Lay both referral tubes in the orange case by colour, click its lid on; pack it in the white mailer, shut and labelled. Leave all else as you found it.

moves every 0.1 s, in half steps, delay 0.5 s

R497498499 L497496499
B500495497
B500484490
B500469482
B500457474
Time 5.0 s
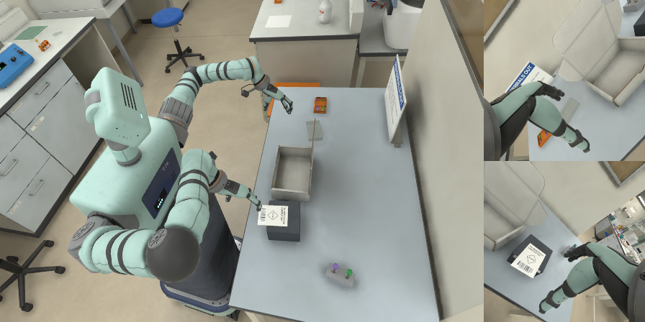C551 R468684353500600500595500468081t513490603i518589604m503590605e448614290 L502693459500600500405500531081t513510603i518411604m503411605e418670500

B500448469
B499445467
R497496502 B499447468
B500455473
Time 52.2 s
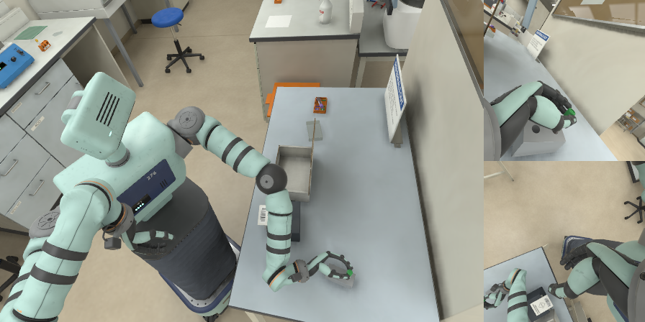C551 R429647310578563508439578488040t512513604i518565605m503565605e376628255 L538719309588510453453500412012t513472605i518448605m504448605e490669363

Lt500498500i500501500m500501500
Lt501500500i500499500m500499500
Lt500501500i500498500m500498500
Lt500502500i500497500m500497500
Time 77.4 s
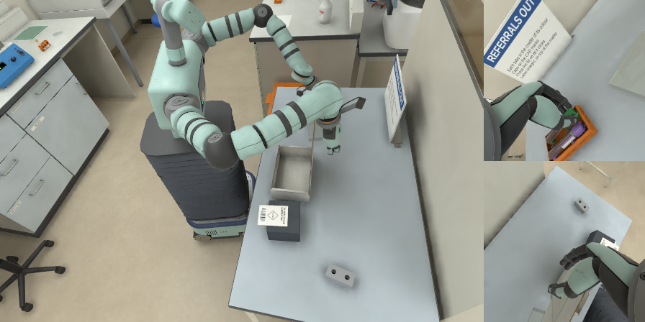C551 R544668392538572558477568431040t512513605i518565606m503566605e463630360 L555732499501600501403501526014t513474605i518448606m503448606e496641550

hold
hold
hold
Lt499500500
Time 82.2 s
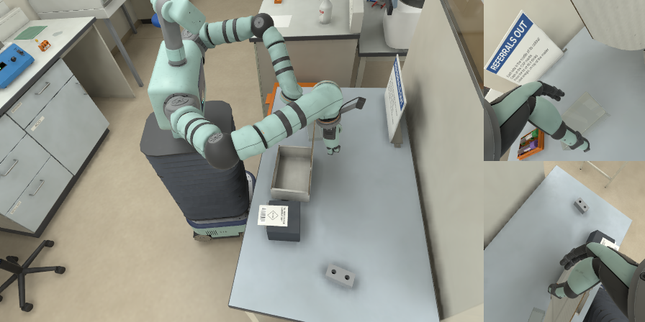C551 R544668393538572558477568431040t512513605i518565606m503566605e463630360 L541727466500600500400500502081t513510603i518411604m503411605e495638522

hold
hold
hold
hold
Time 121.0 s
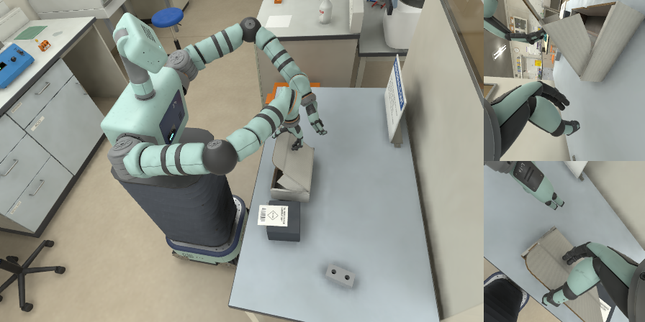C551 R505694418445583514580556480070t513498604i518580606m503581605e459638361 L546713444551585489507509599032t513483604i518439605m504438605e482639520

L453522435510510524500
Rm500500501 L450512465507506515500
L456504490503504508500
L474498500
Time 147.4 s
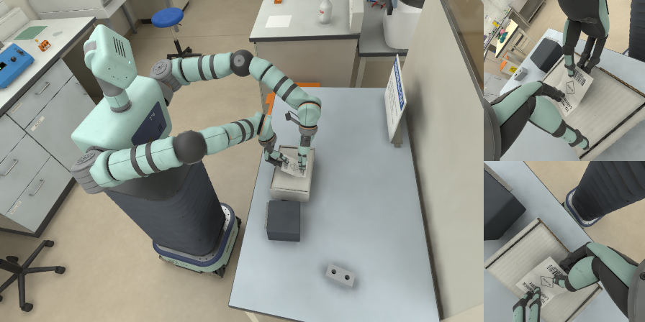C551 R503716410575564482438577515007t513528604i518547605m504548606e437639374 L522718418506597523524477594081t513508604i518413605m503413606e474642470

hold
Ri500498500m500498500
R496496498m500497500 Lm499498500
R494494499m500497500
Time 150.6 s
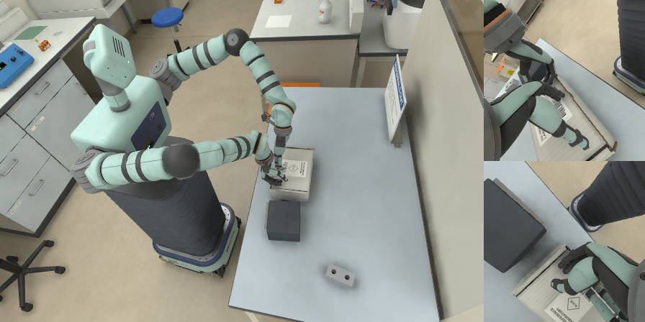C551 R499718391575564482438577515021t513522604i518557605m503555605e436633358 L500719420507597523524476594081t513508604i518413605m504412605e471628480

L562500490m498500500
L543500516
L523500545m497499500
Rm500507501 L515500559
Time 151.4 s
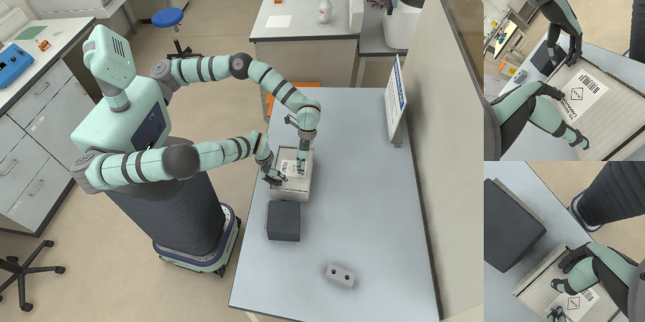C551 R499718391575564482438577515022t513522604i518557605m503556605e436633358 L521718415506597523525476594081t513508604i518413605m505411605e473642466

Rm500507501 L433502518
L433502518m502501501
L438500517m502500501
L460500511
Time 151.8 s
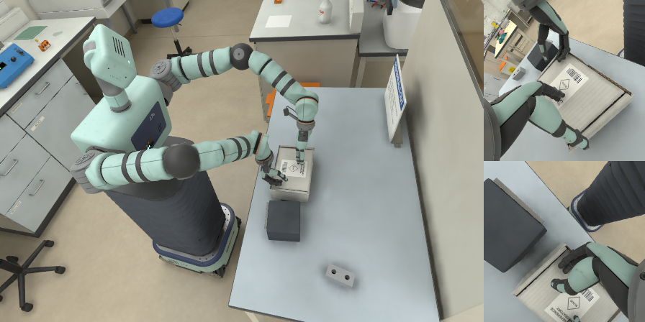C551 R499718391575564482438577515022t513522604i518557605m503556605e435633358 L519718425506597523524476594081t513508604i518413605m501412605e474639476

Lm502499500
Lm502498500
Rm500508502
R497498499t500497500i500503500m500511502 L497496499
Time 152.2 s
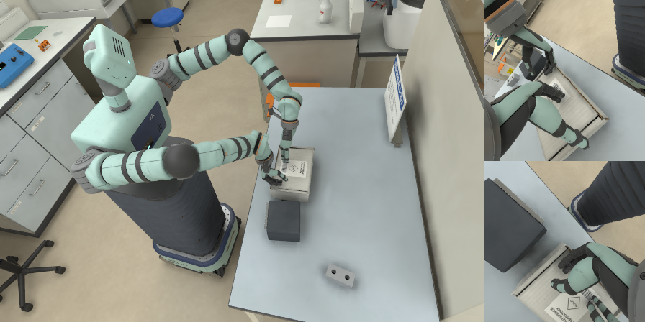C551 R499718391575564482438577515022t513522604i518557605m504556605e436633358 L505718429507597523524476594081t513508604i518413605m502415606e472630485

R497480499t500491500i500509500m500518501 L498476501m501497499
R497458495t500486500i500514500m500521500 L499454506
R492440476500498500500i500511500m500516498 L501438525m499499499
R484434456m500502499e480460456 L508432551503498501500m499500500
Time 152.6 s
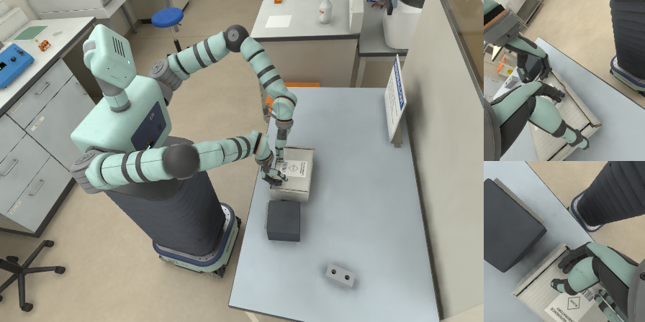C551 R499718391575564482438577515022t513522604i518557605m504556605e435633358 L502718429506597523524476594081t513508604i518413605m504415606e471628487

R479444435m500496500e471460445 L514440569
R477456425m500494500e470468441 L520454577500500500500e485500559
R483468435m500496500e475480452 L516470568e487504548
R488482454 L512482549e491502527
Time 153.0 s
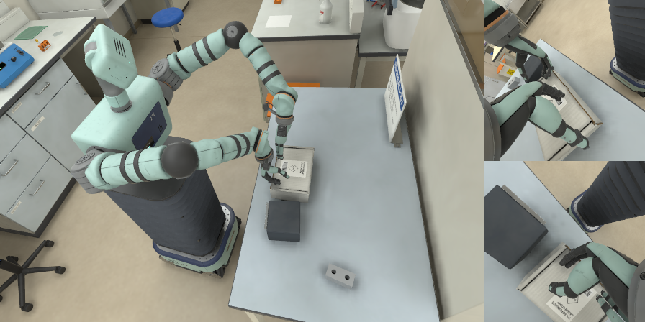C551 R499712390575564482438577515045t513513604i518567605m503574606e435631357 L503712431506597524524475594081t513508604i518413605m504412605e470625488

R492490476500502500500 L506488525
hold
L497496499500500500500
hold
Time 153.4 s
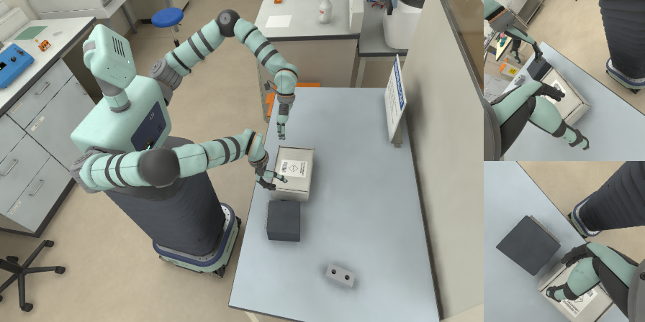C551 R495701376575564483438577514051t513508604i518570605m504572605e428621345 L506701446506597524524475594081t513508604i518413605m504412605e465620500

hold
hold
hold
hold
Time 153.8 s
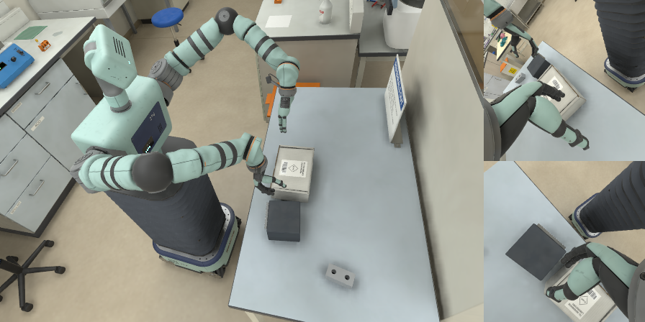C551 R494700372575564482438577515050t513508604i518570605m504571605e426619341 L508699451506597524524475594081t513508604i518413605m504412605e463620505

hold
hold
hold
hold
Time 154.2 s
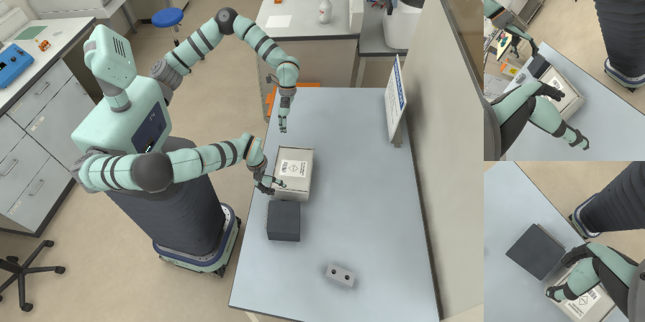C551 R494700372575564482438577515050t513508604i518570605m504571605e426619341 L508699451506597524524476594081t513508604i518413605m504412605e463620505

hold
hold
hold
hold
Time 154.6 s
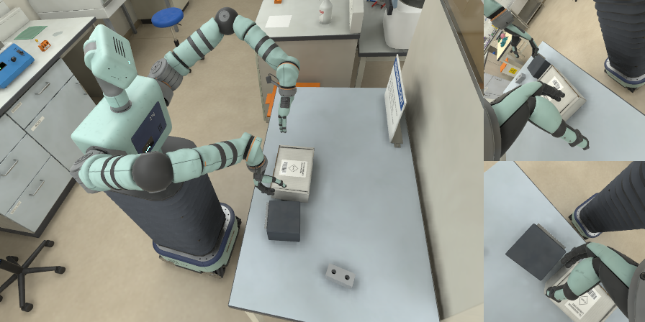C551 R494700372575564482438577515050t513508604i518570605m504571605e426619341 L508699451506597524524476594081t513508604i518413605m504412605e463620505

hold
hold
hold
hold
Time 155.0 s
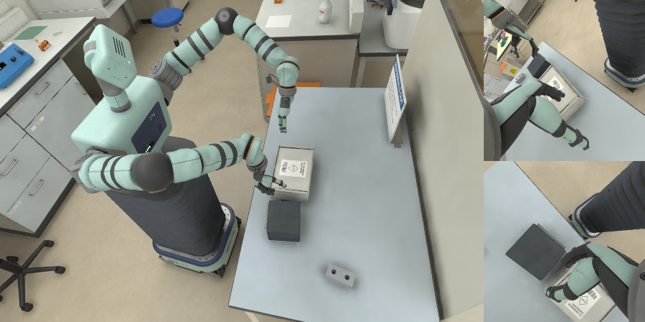C551 R494700372575564482438577515050t513508604i518570605m504571605e426619341 L508699451506597524524476594081t513508604i518413605m504412605e463620505

hold
hold
hold
hold
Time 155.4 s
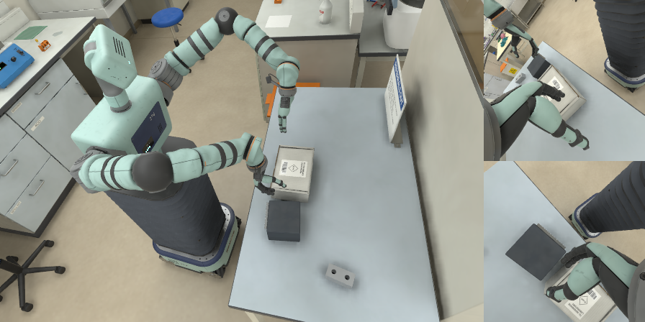C551 R494700372575564482438577515050t513508604i518570605m504571605e426619341 L508699451506597524524476594081t513508604i518413605m504412605e463620505

done
